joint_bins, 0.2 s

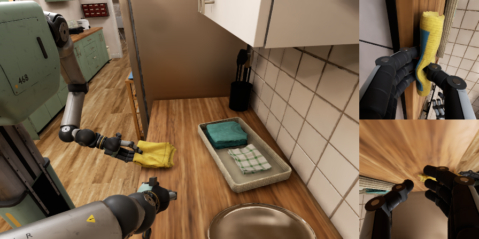R joints 69 62 -106 109 -25 11 -42, 452 -139 992, 10 71 -70, -99 14 0, 17, tips 0 -18 145, 23 16 147, 0 16 146, -23 16 147. L joints -13 35 -79 110 72 -10 -165, 328 115 930, 92 -10 -37, 37 -3 93, 2, tips 0 12 147, 23 -3 147, 0 -8 149, -23 -5 147. Torso joints 922. Base. Camera 524 -529 1524, 0 84 -55, 100 -3 -4

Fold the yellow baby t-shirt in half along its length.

128 128 128 128 128 128 128 33 128 128 128 128 128 128 128 128 128 128 128 128 128 128 128 128 128 128 128 0 128 121 125 128 129 127 128 131 127 128 129 127 128 128 128 128
